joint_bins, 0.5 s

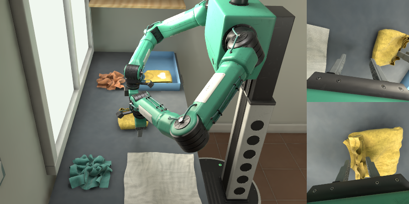R joints 57 26 -88 99 -121 82 69, 494 -61 843, -1 -1 -100, -10 99 -1, 42. L joints 57 50 -90 113 66 -58 71, 462 151 869, 3 -33 -94, 10 -94 33, 64. Torso joints 756. Base. Camera 460 1300 1782, -4 -83 -55, -100 3 3

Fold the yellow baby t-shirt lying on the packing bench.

123 125 125 119 123 121 125 97 128 128 128 128 128 128 128 147 128 128 128 128
